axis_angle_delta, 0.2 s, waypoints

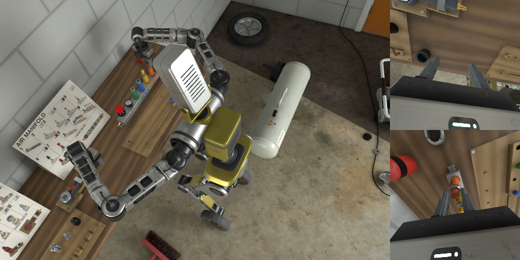R 530 -282 940, 0 0 -100, -99 11 0, 27. L 399 375 958, 0 0 -100, 0 -100 0, 70. Base. Camera -395 591 2234, 32 -40 -86, -88 -46 -12

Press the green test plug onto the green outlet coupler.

right position: 0.0 0.0 -0.1; rotation: -0.28 -0.88 0.38 0.1
left position: 0.0 0.0 0.0
base: 0.0 0.0 0.0
